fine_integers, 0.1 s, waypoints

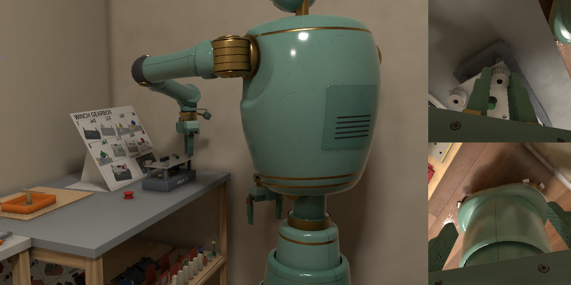R 282 -39 683, 0 0 -100, 0 -100 0, 110. L 501 156 908, 0 0 -100, -99 11 0, 21. Base. Camera -1004 871 1202, 87 -47 -15, -48 -88 0
28238,-3913,68276,31413,0,-5,11000,50104,15565,90795,20923,-23429,56,2079,0,0,0

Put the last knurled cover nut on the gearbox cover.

28251,-3900,68308,31415,0,-3,11000,50073,15522,90697,13900,-28159,33,0,31,20,-5
